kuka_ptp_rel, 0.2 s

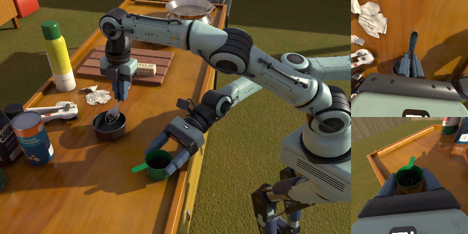R joints -51 98 66 42 109 -17 -13, 123 607 942, -10 94 -32, 99 11 0, 68. L joints 43 34 20 40 -25 87 89, 378 568 984, 3 4 -100, -84 -54 -5, 10. Torso joints 291. Camera -310 893 1531, 60 -47 -65, -61 -79 0

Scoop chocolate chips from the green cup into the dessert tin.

R: PTP_REL {A1 -0.01, A2 0.06, A3 0.11, A4 -0.10, A5 0.06, A6 -0.06, A7 -0.16}
R: GRIP(65.3)
L: PTP_REL {A1 5.47, A2 -0.94, A3 3.06, A4 0.99, A5 7.36, A6 -1.70, A7 -1.99}
L: GRIP(7.2)
